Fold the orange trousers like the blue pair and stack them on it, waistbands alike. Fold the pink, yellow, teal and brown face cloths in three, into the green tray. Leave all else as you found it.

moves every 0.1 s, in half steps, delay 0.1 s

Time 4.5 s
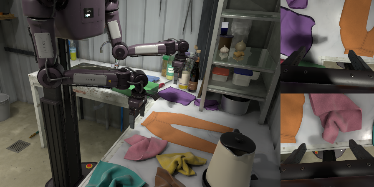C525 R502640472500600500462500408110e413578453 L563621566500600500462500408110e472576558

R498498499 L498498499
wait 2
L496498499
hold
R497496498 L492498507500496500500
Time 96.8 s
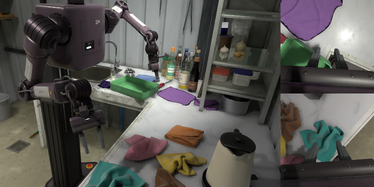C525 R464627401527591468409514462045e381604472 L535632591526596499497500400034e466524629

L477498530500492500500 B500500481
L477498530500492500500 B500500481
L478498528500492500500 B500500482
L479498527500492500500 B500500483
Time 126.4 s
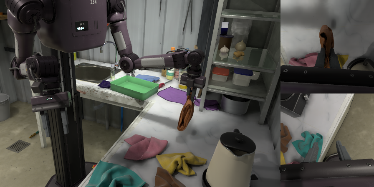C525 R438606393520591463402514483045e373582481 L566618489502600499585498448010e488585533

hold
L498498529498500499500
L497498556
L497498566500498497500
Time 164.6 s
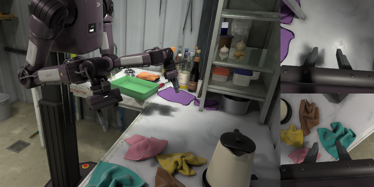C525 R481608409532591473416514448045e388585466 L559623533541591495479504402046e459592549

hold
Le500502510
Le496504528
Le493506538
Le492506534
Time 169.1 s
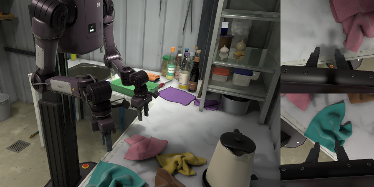C525 R475630410510599499551494414038e401590467 L508646488514599505435513425038e461592564

R501514506498464506500 L466516469502508504500
R499514504498466506500 L466516469502508504500
R500516503498464506500 L464518467503510502500
R499516504498464506500 L466518469503510502500
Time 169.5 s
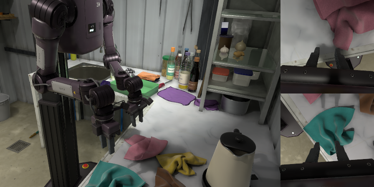C525 R476634410506600500573495431038e402590466 L501650480512599506430513430038e461593558

R499514504499464504500 L466518469502508504500
R499516504501464506500 L466518469502508504500
R499516504499464507500 L464518467502508504500
R500510503499474504500 L474522478502506501500
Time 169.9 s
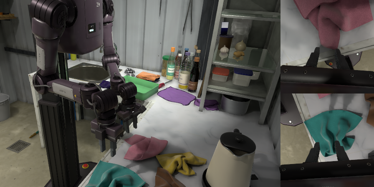C525 R476638411501600501589499455038e403591464 L494655472510599508425512435038e459592551

L489528491
R498498503498498499500 L497534500
L498536503
L498526503
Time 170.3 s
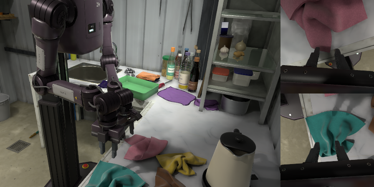C525 R476639411500600500593500462038e402591464 L491662470510599508424513437038e457592549

hold
hold
hold
hold
hold
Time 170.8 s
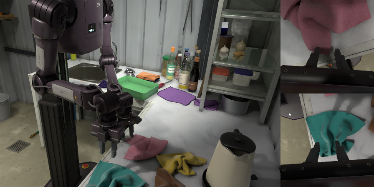C525 R476639411500600500593500462038e403591464 L491664470510599508424512437038e457592548

hold
R500498503 L499500504
hold
L500498503
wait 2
L500508503
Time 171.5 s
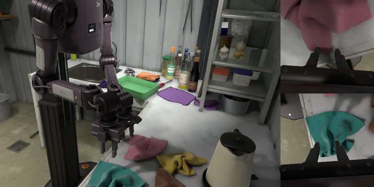C525 R476639411500600500593500462038e403591464 L491664470510599508424512437038e457592549

L500518503
L499520504
L500518503
L500510503
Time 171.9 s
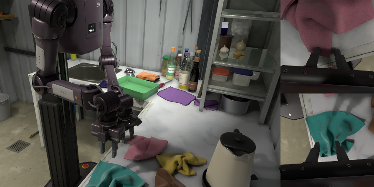C525 R476639411500600500593500462038e403591464 L492668471510599508424513437038e456592547

hold
hold
R499498502
L499504502500500500497
L500504503
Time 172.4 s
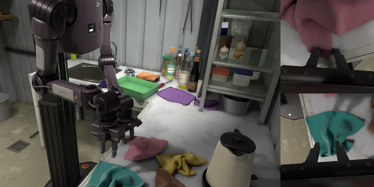C525 R476639411500600500593500462038e403591464 L492668471509599508424512437038e456592547

hold
hold
hold
L502504504500500497497
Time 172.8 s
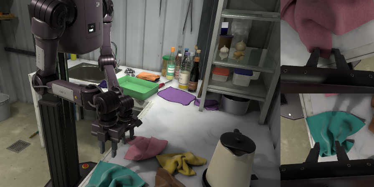C525 R476639411500600500593500462038e403591464 L492668471509599508423512437035e456592547

hold
L501504506500500500497
hold
L501502506501500498497
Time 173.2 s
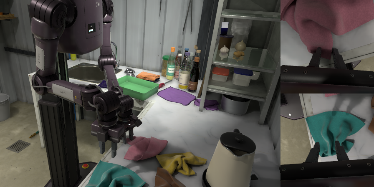C525 R476639411500600500593500462038e403591464 L492668471509599507423511437030e455592547

hold
L500502503501500498497
hold
L500502503498500499497
